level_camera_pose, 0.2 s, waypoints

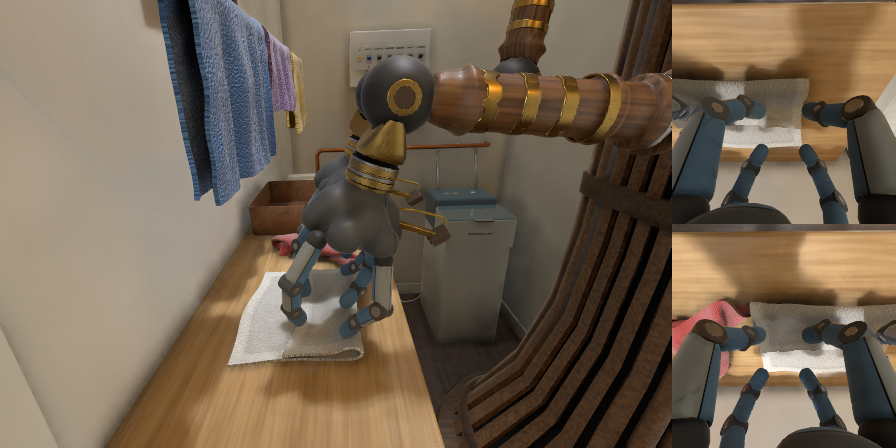R -20 274 556, -32 95 0, -68 -23 -70, 71, tips 0 -45 179, 45 0 179, 0 45 179, -45 0 179. L -24 274 395, -33 95 0, 66 23 -72, 71, tips 0 45 179, 45 0 179, 0 -45 179, -45 0 179. Base. Camera 1202, -1 36 93, 100 3 0
R495569389468595500432477430071t500500500i500500500m500500500r500500500 L494569349467595500566523428071t500500500i500500500m500500500r500500500 B500500500

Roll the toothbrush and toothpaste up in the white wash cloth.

R498568389468595500432477430077t500497500i503500500m500503500r497500500 L497568349466594500566523428076t500502500i503500500m500496500r496500500
